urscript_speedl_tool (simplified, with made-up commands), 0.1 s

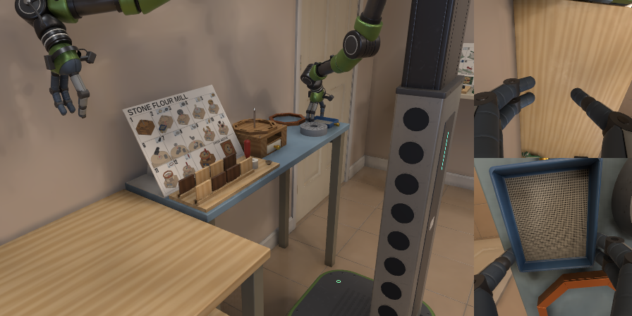R 366 547 1796, 0 100 0, -63 0 -78, 94, tips 0 -54 145, 12 57 146, -12 57 146. L -402 233 909, 0 100 0, 79 0 -61, 46, tips 0 32 146, 12 -31 146, -12 -31 146. Base. Camera 1387, -1 38 92, 100 3 0

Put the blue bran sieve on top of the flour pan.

right: speedl(in_tool([0.000, 0.000, 0.000, 0.00, 0.00, 0.00]), a=5)
right: rq_move(94)
right: set_thumb([0.000, -0.084, 0.028])
right: set_index([0.000, 0.071, 0.019])
right: set_middle([0.000, 0.071, 0.019])
left: speedl(in_tool([0.000, 0.000, 0.000, 0.00, 0.00, 0.00]), a=5)
left: rq_move(162)
left: set_thumb([0.000, 0.000, 0.000])
left: set_index([0.000, 0.000, 0.000])
left: set_middle([0.000, 0.000, 0.000])
set_base([0.000, 0.000, 0.00])
